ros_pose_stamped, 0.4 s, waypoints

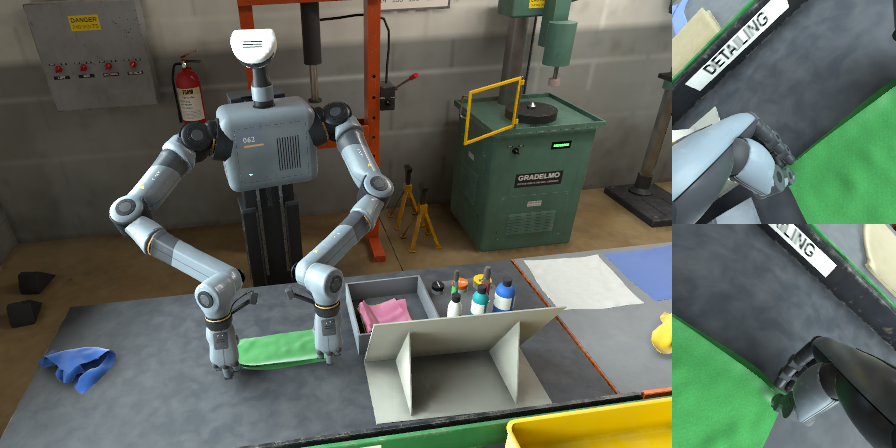R 565 -226 858, -44 8 -90, 88 -16 -45, 10, tips 17 34 123, 25 59 126, 6 61 124, -13 40 61. L 601 2 858, -44 8 -89, -88 16 45, 6, tips 17 -36 123, 24 -57 126, 6 -61 124, -13 -40 62. Base. Camera 1518 -219 1782, -83 24 -50, 30 95 -4
right_pose: {position: {x: 0.5648, y: -0.2259, z: 0.8576}, orientation: {x: -0.748, y: -0.623, z: 0.147, w: 0.175}}
right_gripper: {position: 0.0101}
right_thumb: {thumb_x: 0.0172, thumb_y: 0.0337, thumb_z: 0.1226}
right_index: {index_x: 0.0246, index_y: 0.0590, index_z: 0.1255}
right_middle: {middle_x: 0.0056, middle_y: 0.0614, middle_z: 0.1240}
right_ring: {ring_x: -0.0132, ring_y: 0.0403, ring_z: 0.0613}
left_pose: {position: {x: 0.6014, y: 0.0017, z: 0.8578}, orientation: {x: 0.624, y: -0.746, z: -0.179, w: 0.147}}
left_gripper: {position: 0.0064}
left_thumb: {thumb_x: 0.0165, thumb_y: -0.0363, thumb_z: 0.1230}
left_index: {index_x: 0.0244, index_y: -0.0573, index_z: 0.1260}
left_middle: {middle_x: 0.0056, middle_y: -0.0612, middle_z: 0.1243}
left_ring: {ring_x: -0.0132, ring_y: -0.0403, ring_z: 0.0621}
base: {forward: 0.0000, left: 0.0000, turn_left: 0.000}

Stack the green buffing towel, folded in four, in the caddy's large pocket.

right_pose: {position: {x: 0.5740, y: -0.2269, z: 0.8822}, orientation: {x: -0.753, y: -0.631, z: 0.120, w: 0.144}}
right_gripper: {position: 0.0425}
right_thumb: {thumb_x: 0.0172, thumb_y: 0.0163, thumb_z: 0.1235}
right_index: {index_x: 0.0260, index_y: 0.0764, index_z: 0.1247}
right_middle: {middle_x: 0.0056, middle_y: 0.0770, middle_z: 0.1248}
right_ring: {ring_x: -0.0133, ring_y: 0.0406, ring_z: 0.0665}
left_pose: {position: {x: 0.6108, y: -0.0007, z: 0.8796}, orientation: {x: 0.627, y: -0.754, z: -0.151, w: 0.124}}
left_gripper: {position: 0.0427}
left_thumb: {thumb_x: 0.0168, thumb_y: -0.0171, thumb_z: 0.1239}
left_index: {index_x: 0.0262, index_y: -0.0761, index_z: 0.1247}
left_middle: {middle_x: 0.0056, middle_y: -0.0768, middle_z: 0.1243}
left_ring: {ring_x: -0.0132, ring_y: -0.0406, ring_z: 0.0663}
